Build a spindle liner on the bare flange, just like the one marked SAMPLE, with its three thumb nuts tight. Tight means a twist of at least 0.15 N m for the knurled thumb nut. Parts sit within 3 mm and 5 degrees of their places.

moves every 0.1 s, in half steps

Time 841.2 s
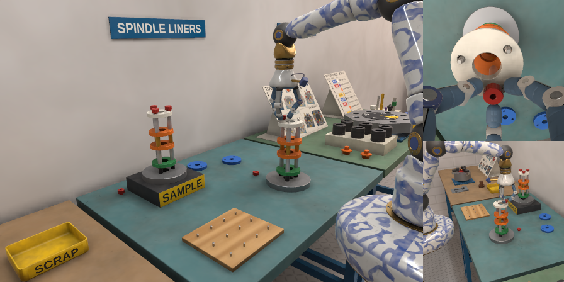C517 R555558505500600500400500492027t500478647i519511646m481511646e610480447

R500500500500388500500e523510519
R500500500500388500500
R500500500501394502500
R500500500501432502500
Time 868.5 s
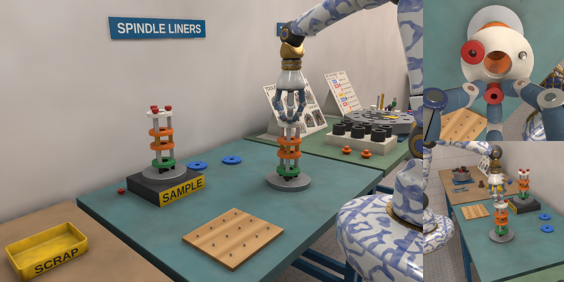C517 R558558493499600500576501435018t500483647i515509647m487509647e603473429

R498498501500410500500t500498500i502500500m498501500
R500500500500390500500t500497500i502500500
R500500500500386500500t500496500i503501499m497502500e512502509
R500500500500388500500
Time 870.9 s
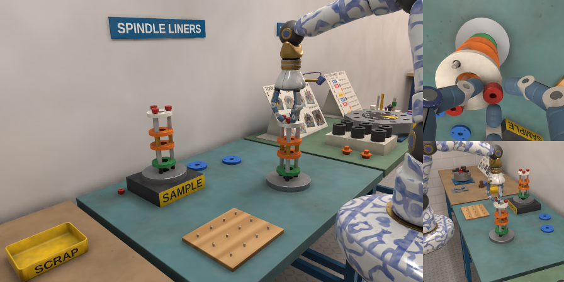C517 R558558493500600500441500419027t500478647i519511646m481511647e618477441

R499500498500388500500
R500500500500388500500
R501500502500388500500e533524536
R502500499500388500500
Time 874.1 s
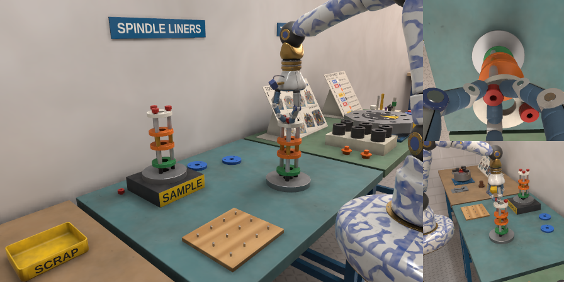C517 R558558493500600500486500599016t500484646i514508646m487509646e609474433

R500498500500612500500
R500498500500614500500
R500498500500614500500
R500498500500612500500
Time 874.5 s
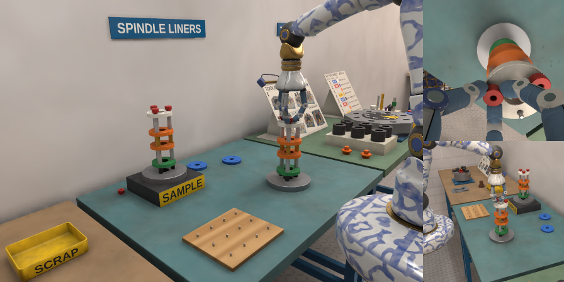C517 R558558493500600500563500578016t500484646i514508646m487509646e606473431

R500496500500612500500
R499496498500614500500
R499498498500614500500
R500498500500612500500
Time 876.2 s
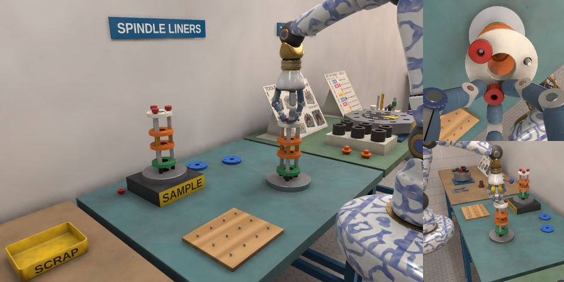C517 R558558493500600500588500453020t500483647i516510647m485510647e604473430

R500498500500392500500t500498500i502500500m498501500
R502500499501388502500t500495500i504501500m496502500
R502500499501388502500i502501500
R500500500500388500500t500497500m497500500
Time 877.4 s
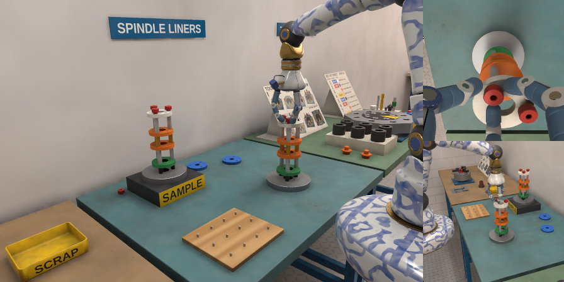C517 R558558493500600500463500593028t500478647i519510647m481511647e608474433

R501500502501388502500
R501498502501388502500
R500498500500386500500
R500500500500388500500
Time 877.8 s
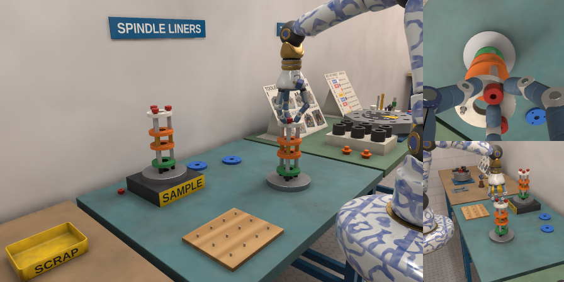C517 R558558493500600500407500537028t500478647i519510647m481511647e611474435

R500500500500388500500e518506515
R500500500500388500500
R500500500500388500500
R500500500500388500500
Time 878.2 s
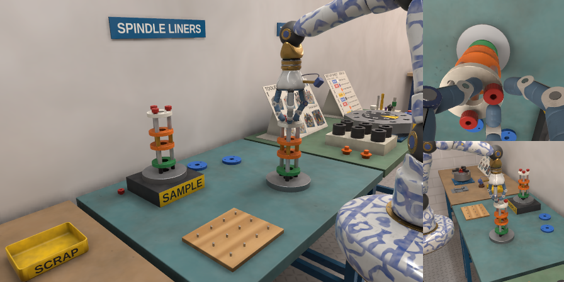C517 R558558493500600500409500458028t500478647i519510647m481511647e614476438

R500500500501388502500
R500500500501388502500e527510522
R500500500500388500500
R500500500500388500500
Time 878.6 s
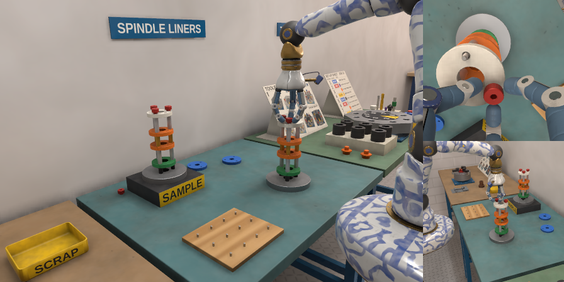C517 R558558493500600500469500405028t500478647i519510647m481511647e619478442

R500500500500388500500
R502500499501388502500
R502500499501388502500e532526535
R500500500500396500500
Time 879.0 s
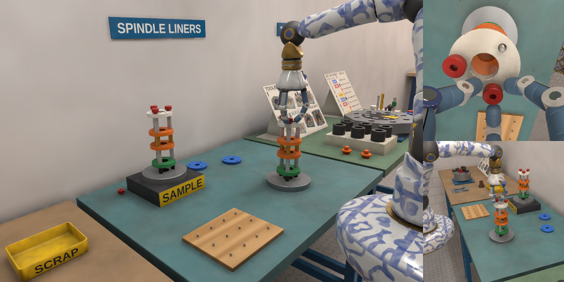C517 R558558493499600500547500412028t500478647i519510647m481511647e625482448

R498500501500434500500
R500500500
R502500499500496500500
hold
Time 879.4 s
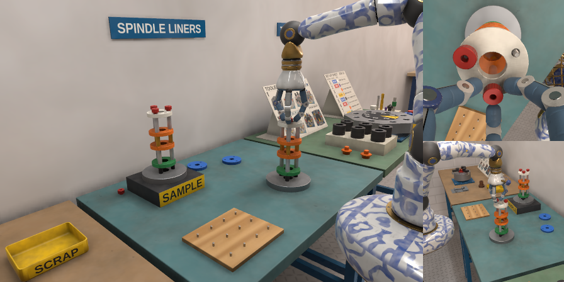C517 R558558493500600500564500423028t500478647i519510647m481511647e628484451

R500500500
Rt500504500i496498500m503498500
Rt500506500i495497500m505497500
Ri495497500
Rt500506499i494497499m506497499
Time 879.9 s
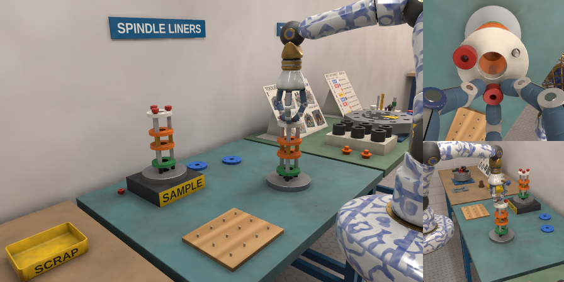C517 R558558493500600500564500423020t500482647i515508647m484509647e627484451

Rt500502499i498499499m502499499
Rt500505498i494497497m506496497
Rt500508496i489494494m511494494
Rt500511495i486492492m514492492
R500498500500508500500
R500498500500546500500i487493493
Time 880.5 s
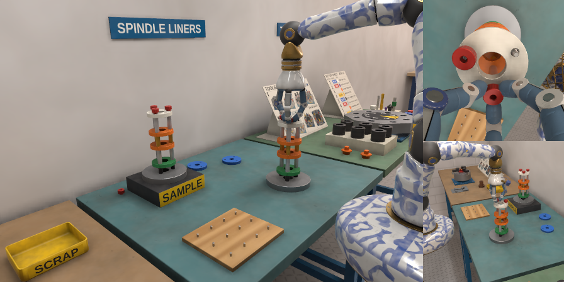C517 R558558493500600500559500419016t500484647i514508647m486508647e627484451

R500498500500586500500m512492493
R500498500500608500500
R500498500500612500500
R500498500499614498500
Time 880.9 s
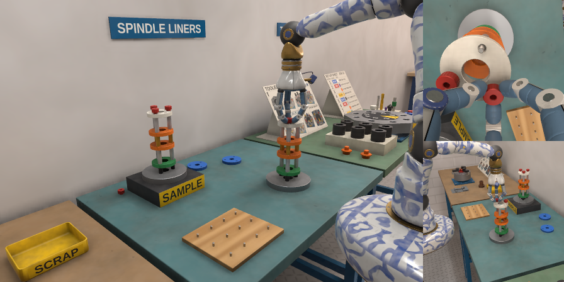C517 R558558493499600500487500401016t500484647i514508647m486508646e622479444

R500498500499614498500
R500498500500614500500
R500498500500612500500
R500498500500612500500e482492485
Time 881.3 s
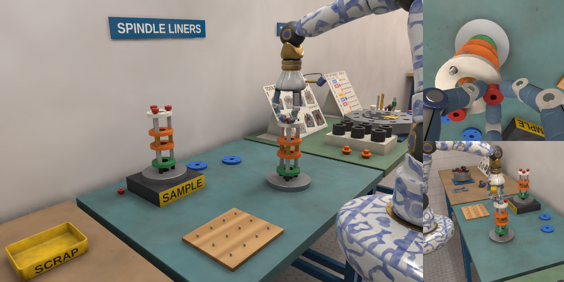C517 R558558493499600500418499442016t500484647i514508647m486508646e616476439

R500498500499612498500
R500498500499612498500
R500498500500614500500
R500498500500614500500
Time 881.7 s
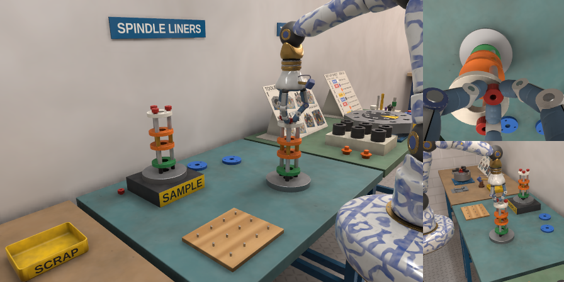C517 R558558493499600500402499521016t500484647i514508647m486508646e612475436

R500498500500612500500
R500498500499612498500
R499498498500614500500
R500498500500614500500e493498492
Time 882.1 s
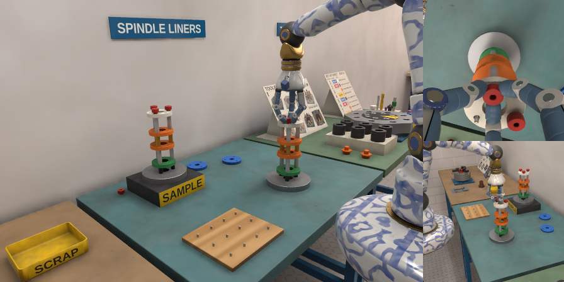C517 R558558493499600500448500586016t500484647i513508647m486508646e609474433

R499496498500612500500
R500498500500612500500
R499498498500614500500
R499498498500614500500i488492493m512493494
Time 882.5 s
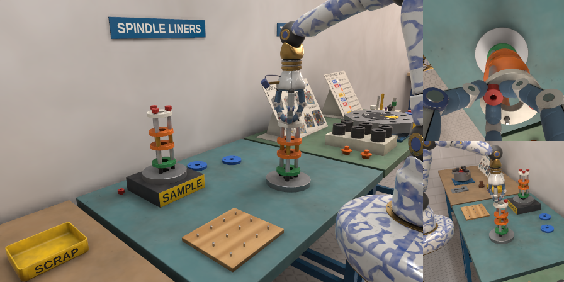C517 R558558493499600500527500596016t500484647i513508647m486508646e607474432

R500498500499614498500
R500496500500612500500
R500498500500612500500
R499498498500614500500
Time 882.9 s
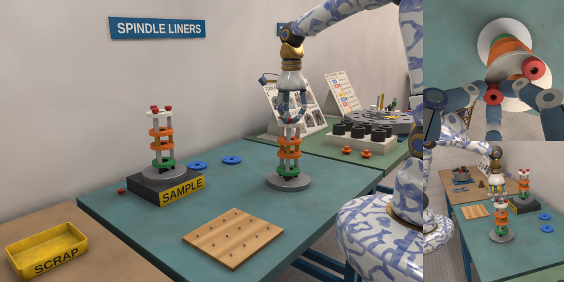C517 R558558493500600500589500546016t500484647i514507647m486508647e605473431

R499496498500614500500e499500498
R500496500500612500500
R500498500500612500500
R500498500499614498500
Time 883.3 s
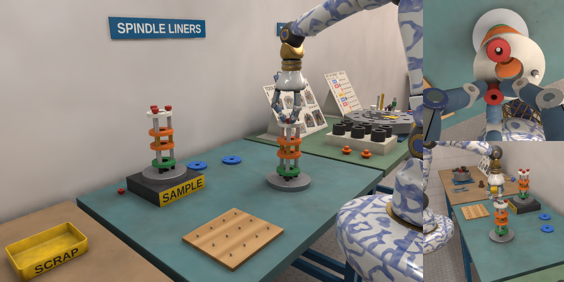C517 R558558493499600500594501467016t500484647i514507647m486509647e605473430

R500496500499606498500
R500498500500568500500
hold
R500496500500504500500
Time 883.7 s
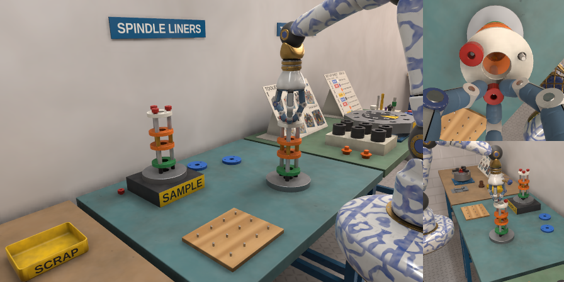C517 R558558493499600500574500432016t500484647i514507647m486509647e603473429

hold
hold
R500498500500496500500t500507497i490495495m509494496
R500498500500484500500t500502499i496498499m503498499
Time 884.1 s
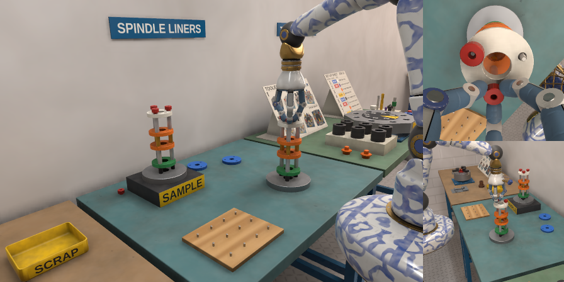C517 R558558493500600500575500434017t500484647i514508647m486509647e603473429

R500496500500450500500t500499500i501500500m499500500
R500498500500414500500t500499500i501500500m499501500
R500498500501396502500t500498499i502500499m499501499
R500500500501392502500t500498499i502500499m498502499
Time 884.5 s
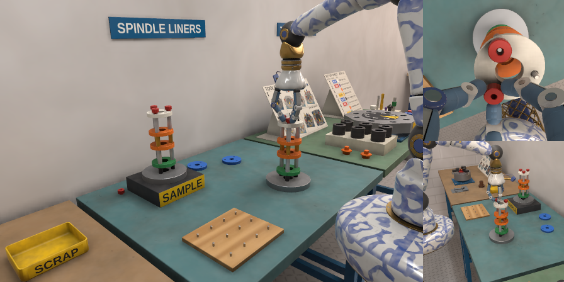C517 R558558493499600500599501489021t500482646i516509647m484509647e604473430

R500500500500392500500t500495500i504502500m497502500
R500500500500392500500t500496501i503502500m497502500
R500500500500392500500m498501500e513500506
R502500499501392502500
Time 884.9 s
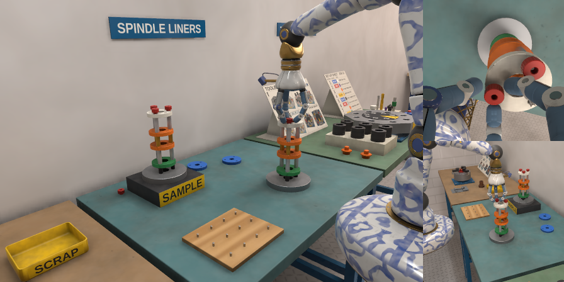C517 R558558493500600500578500562028t500478647i519511647m482511647e606473431

R502500499500392500500
R500500500500392500500
R500498500500392500500
R500498500500392500500
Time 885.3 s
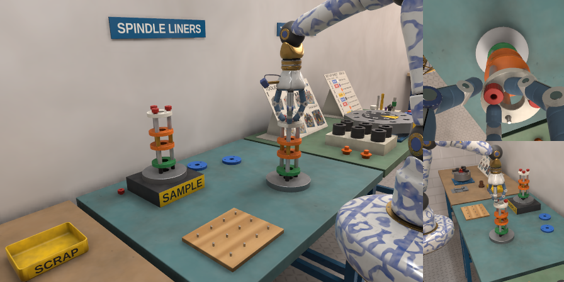C517 R558558493500600500511500599028t500478647i519511647m481511647e607473432

R500500500500392500500
R500500500500392500500e514504513
R500500500498392501500
R501500502500392500500
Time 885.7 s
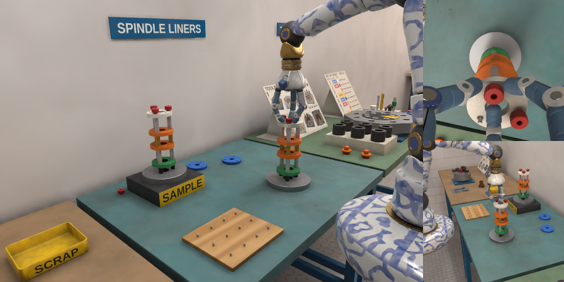C517 R558558493500600500438500578028t500478647i519511647m481511647e610474434

R500500500501392502500
R500500500500392500500
R500500500500394500500
R500500500500394500500
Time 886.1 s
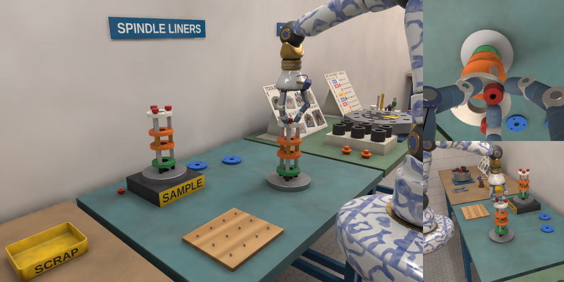C517 R558558493500600500401500512028t500478647i519511647m481511647e612475435

R500500500500392500500e518506515
R500498500500392500500
R501500502500392500500
R500500500500392500500
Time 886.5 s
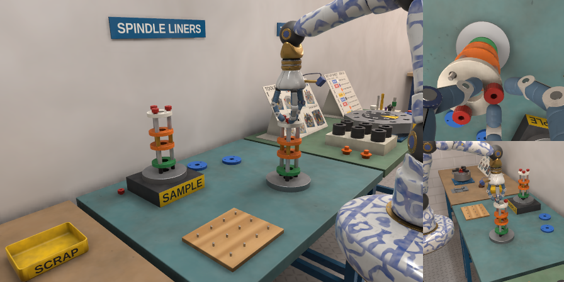C517 R558558493500600500421500438028t500478647i519511647m481511647e615476438

R499500498500392500500e524510521
R500500500501400502500
R500500500501436502500
R500500500500474500500
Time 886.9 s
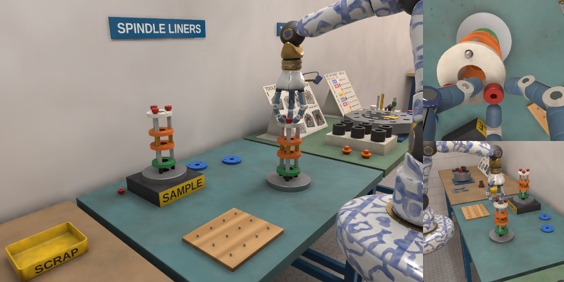C517 R558558493499600500468500405028t500478647i519511647m481511647e619478442

hold
hold
R502500499t500504500i497499500m502498500
R502502499t500506500i495498500m504497500
Rt500506500i495497500
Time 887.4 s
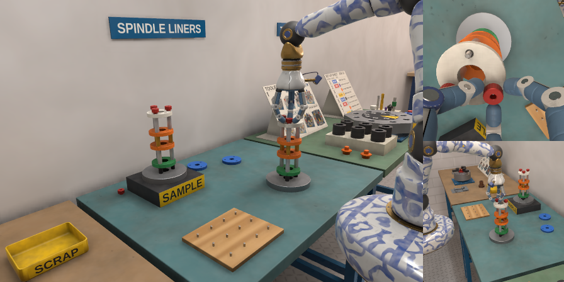C517 R558558493500600500468500405024t500481647i517510647m483510647e619478442

R501500502500508500500t500506500i495497500m504497500
R500500500500544500500t500501500i495497500m505497500
R500500500500582500500t500504498i496497498m504498498
R500500500500602500500t500508495i490495494m509494494
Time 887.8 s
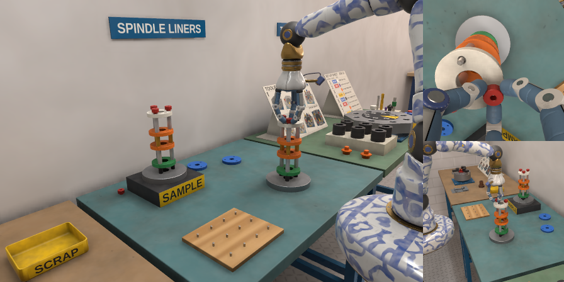C517 R558558493499600500442500419018t500483648i515508648m485509648e617477440

R500500500500606500500t500513494i485492491m514490491
R500498500499608498500t500513493i484492490m514489491
R500498500499606498500t500512494i485492491m513489492
R500498500500606500500e489496490
